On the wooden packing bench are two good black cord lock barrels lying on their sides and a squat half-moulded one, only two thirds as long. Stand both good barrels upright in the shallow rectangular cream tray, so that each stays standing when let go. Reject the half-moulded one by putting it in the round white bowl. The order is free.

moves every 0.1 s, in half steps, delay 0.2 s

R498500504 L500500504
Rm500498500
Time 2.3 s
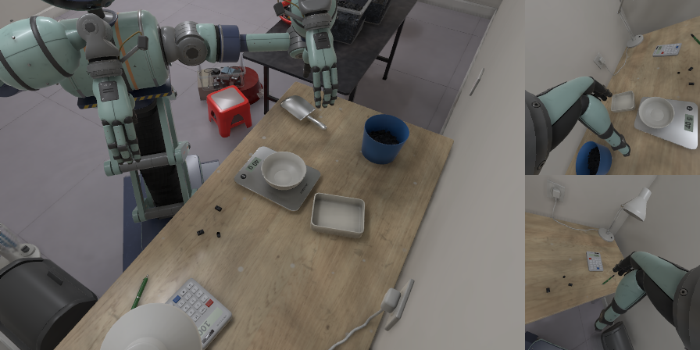C552 R429640385499600500522500403096t515488623i521606624m504606625r487607622e345608392 L531643430499600500476500597096t515512623i521394624m504394625r487393622e530656508

Ri498500500m500481499r500489501
Ri496500500m500456485r500458494
Ri495500500m502444462r502436467
Rm502457456r503448447
Ri498500500m502481467r502476456
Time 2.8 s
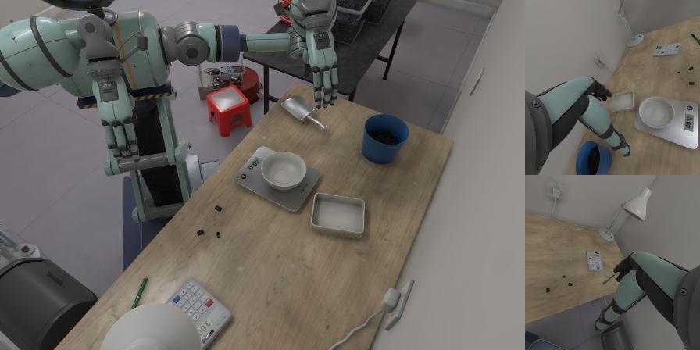C552 R429641385499600500522500403087t515488623i518605624m504574618r487579621e345608392 L532643430499600500476500597096t515512623i521394624m504394625r487393622e530656508

Rr501496478
Rm500499494r500499493
R499498502i499500500m500500496r500500495
R502508501t500503501i499496501e500508496
R507522499500498500500t500507501i500493501e496504498
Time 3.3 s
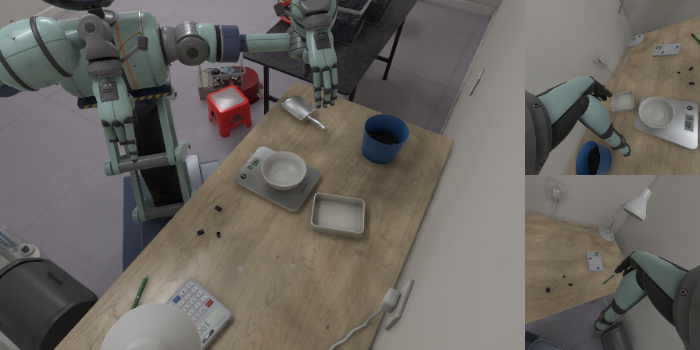C552 R429641385499600500522500403072t515488623i516605624m506544577r490540569e345608392 L532643430499600500476500597096t515512623i521394624m504394625r487393622e530656508

R517542493500494500500t500510501i500490501r500500499e503512495
R529562485498492499500t500511500i500490500
R539576479499488497500t500510499i500490496
R545580475501486498500t500509495i500490491
R546584473500486500500t500510488i500490486
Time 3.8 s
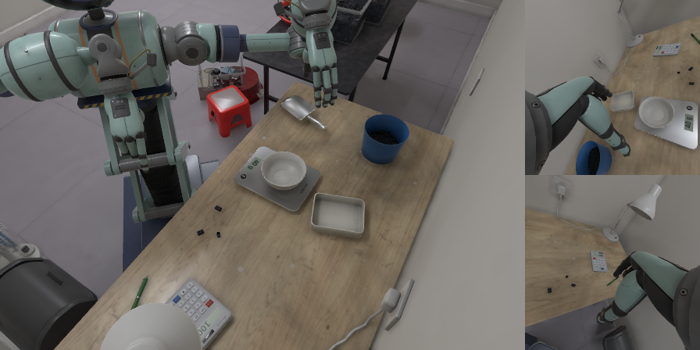C552 R433651382499600499527500404054t515499624i515593625m506544575r490540566e346609392 L531643430499600500476500597096t515512623i521394624m504394625r487393622e530656508

R545584475500488500500t501511484i501490486
R544584477501488498500t500510487i501490491
R542584478499488497500t500507493i501496496e528578484
R537588478498488499500i500497499e528580487
R536592482500490500500t500504499i500498500
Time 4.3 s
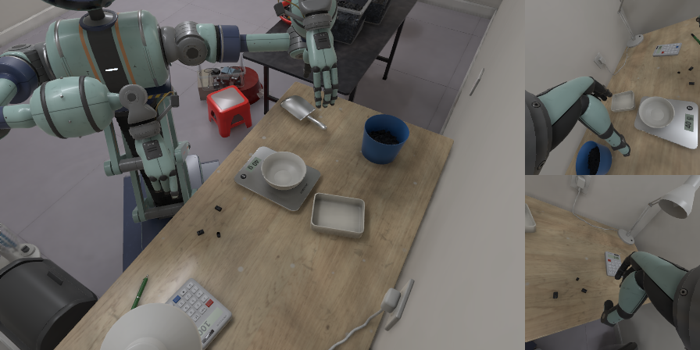C552 R446674375500600500538501408029t516516608i516575608m506544575r490540566e353623388 L532643430499600500476500597096t515512623i521394624m504394625r487393622e530656508

R532592484501492498500i500497499m500500499
R526594488499492497500t501508498i501492498m500500497r500500497
R517590493498494499500t501500500i500499500m500499500r501500500
R509584495t501503499i501496499m500500499r500500499
R504564500t500497501i499504501m500500501r500500502
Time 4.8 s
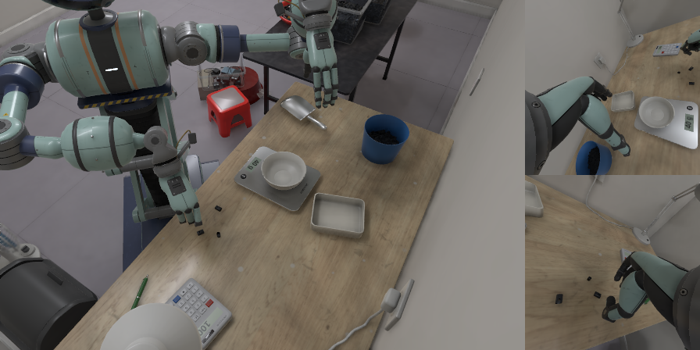C552 R454699370500600500546500411019t516523606i517570606m506544573r490540565e359639386 L532643430499600500476500597096t515512623i521394624m504394625r487393622e530656508

R501538503m500500501
R499514502r500500501
R499504502t500499500
hold
R498498504500498500500
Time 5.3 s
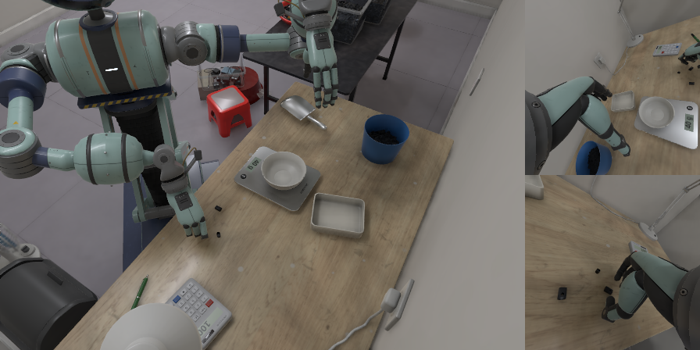C552 R455711369500600500547500411022t516521607i517573607m506543574r490540566e361647386 L532643430499600500476500597096t515512623i521394624m504394625r487393622e530656508

R498498504
hold
R500500500
R499502497
R499506497501500498500
